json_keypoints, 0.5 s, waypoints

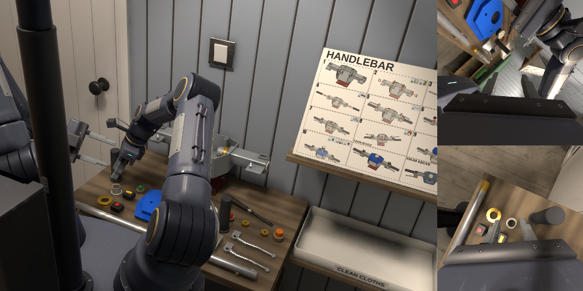R 437 225 87, -23 40 -89, 87 49 -1, 44. L 320 164 234, 38 -87 -32, 64 0 77, 50. Base. Camera -473 -458 850, 81 31 -50, 40 -91 9
{"right": {"points": [464.9, 177.4, 193.4, 409.2, 209.5, 87.2, 464.8, 240.6, 86.5]}, "left": {"points": [275.4, 268.9, 272.0, 342.8, 164.3, 260.4, 298.1, 164.6, 207.1]}, "base": [0.0, 0.0, 0.000]}

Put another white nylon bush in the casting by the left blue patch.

{"right": {"points": [469.0, 173.3, 133.0, 411.4, 209.0, 28.9, 466.6, 240.8, 28.8]}, "left": {"points": [275.4, 268.7, 272.1, 342.8, 164.1, 260.5, 298.2, 164.4, 207.1]}}
